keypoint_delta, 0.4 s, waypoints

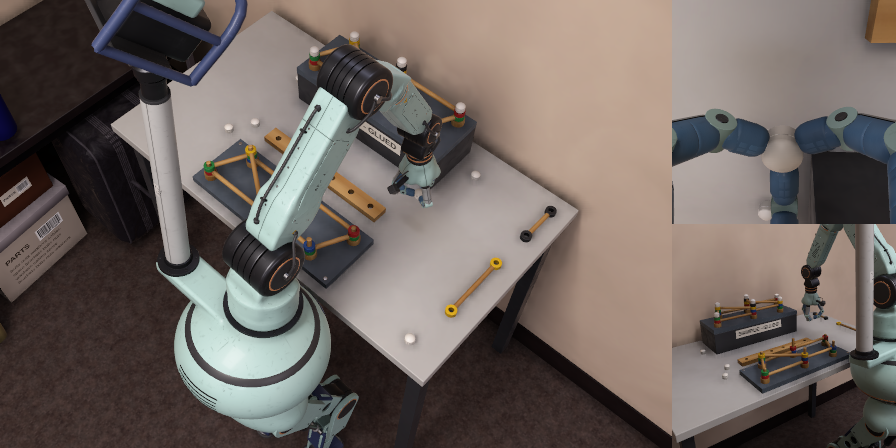R 193 1489 1067, 9 100 -1, -27 3 96, 18, tips 0 -18 131, 15 7 132, -14 8 131. Base. Camera 1576, 0 83 55, 100 1 0

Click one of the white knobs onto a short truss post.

R416501454479500508506499481t500515490i475488477m521486481
